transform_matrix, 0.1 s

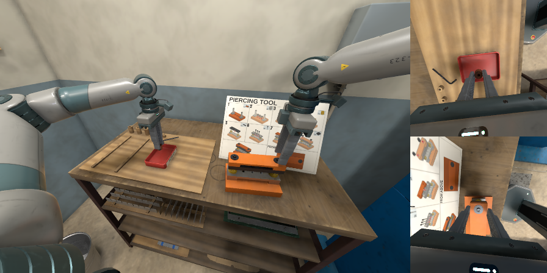R 563 -75 150, 0 0 -100, -99 -12 0, 50. L 526 416 86, 0 0 -100, -98 -19 0, 23. Base. Head 22 33. Camera 138 37 463, 77 30 -55, 37 -93 0
right matrix: 0.121 -0.993 -0.003 0.563 -0.993 -0.121 0.001 -0.075 -0.001 0.003 -1.000 0.150; gripper: 0.050
left matrix: 0.191 -0.982 0.004 0.526 -0.982 -0.191 0.003 0.416 -0.002 -0.005 -1.000 0.086; gripper: 0.023
base: 0.000 0.000 0.000
head: 0.375 0.583

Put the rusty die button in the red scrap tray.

right matrix: 0.275 -0.961 -0.004 0.563 -0.961 -0.275 -0.001 -0.104 0.000 0.004 -1.000 0.175
left matrix: 0.191 -0.982 0.005 0.525 -0.982 -0.191 0.003 0.416 -0.002 -0.005 -1.000 0.051; gripper: 0.000
head: 0.373 0.584
